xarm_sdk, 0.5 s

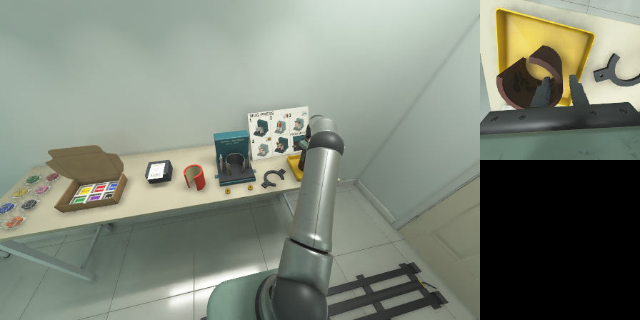R 621 -370 114, -1 -1 -100, -26 96 0, 30. Base. Head -11 43. Camera 14 134 743, 72 -14 -68, -20 -98 0
arm.set_servo_cartesian([621.3, -369.7, 114.2, -179.8, -0.6, -164.7])
arm.set_gripper_position(233)
base.move(0.0, 0.0, 0.0)
head.move(-11.4, 43.0)

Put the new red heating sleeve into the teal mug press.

arm.set_servo_cartesian([621.9, -338.1, 167.3, -179.7, -0.5, -165.7])
arm.set_gripper_position(256)
base.move(0.0, -0.1, 0.0)
